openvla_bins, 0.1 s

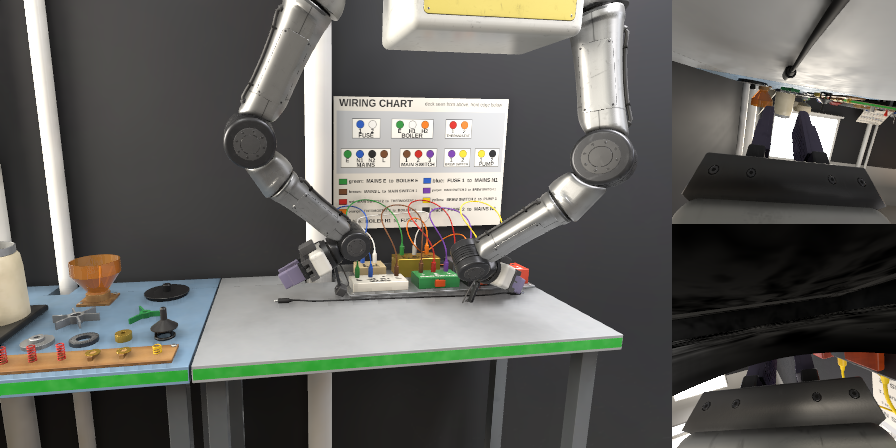R 434 146 1050, 77 38 51, -48 -17 86, 23. L -114 123 985, -88 48 -2, 12 18 -98, 26. Base. Camera 368, 0 -98 -19

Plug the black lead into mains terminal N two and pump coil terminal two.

128 129 128 128 128 128 62 128 128 128 128 128 128 70 128 128 128
